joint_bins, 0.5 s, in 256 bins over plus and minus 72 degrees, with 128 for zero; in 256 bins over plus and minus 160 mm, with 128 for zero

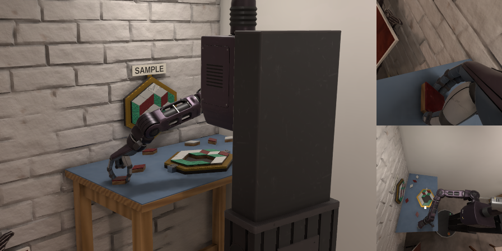R joints 69 7 -104 85 36 -49 60, 474 145 18, 0 0 -100, 76 65 0, 33, tips 13 14 105, 20 60 105, 5 60 106, -8 34 55, -18 33 50. Torso joints 731. Base. Camera -828 720 494, 82 -53 -21, -54 -84 0

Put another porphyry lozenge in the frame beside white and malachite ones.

144 140 126 142 154 134 101 55 128 134 127 128 127 128 128 128 127 128 128 126 128 128 127 128 128 128 128
